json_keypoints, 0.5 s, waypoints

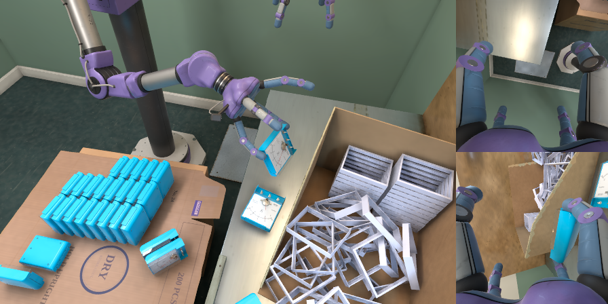R 794 -452 1052, 92 -22 -31, -6 73 -68, 195, tips 0 -124 170, 94 -3 181, -4 95 181, -124 0 170. L 736 -37 1171, 0 0 -100, -46 -89 0, 195, tips 0 110 179, 110 0 179, 0 -110 179, -110 0 179. Camera 871 -1023 1615, -24 60 -77, 93 36 -1
{"right": {"points": [683.5, -425.4, 1089.7, 800.5, -530.6, 1125.4, 788.5, -372.8, 979.2], "thumb": [0.0, -123.9, 169.6], "index": [94.1, -3.0, 181.3], "middle": [-3.8, 95.0, 181.1], "ring": [-124.2, 0.0, 170.0]}, "left": {"points": [736.4, -37.2, 1290.8, 687.3, -133.0, 1170.7, 785.4, 58.8, 1170.9], "thumb": [0.0, 109.8, 178.8], "index": [109.9, 0.0, 178.8], "middle": [0.0, -109.9, 178.8], "ring": [-109.9, 0.0, 178.8]}}

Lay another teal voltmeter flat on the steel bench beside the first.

{"right": {"points": [709.5, -399.4, 999.5, 835.9, -487.8, 1030.9, 809.1, -340.4, 892.8], "thumb": [0.0, -124.0, 169.6], "index": [82.3, 3.4, 182.9], "middle": [3.0, 83.5, 183.0], "ring": [-124.5, 0.0, 169.6]}, "left": {"points": [736.4, -37.5, 1290.9, 687.3, -133.3, 1170.8, 785.4, 58.5, 1170.9]}}
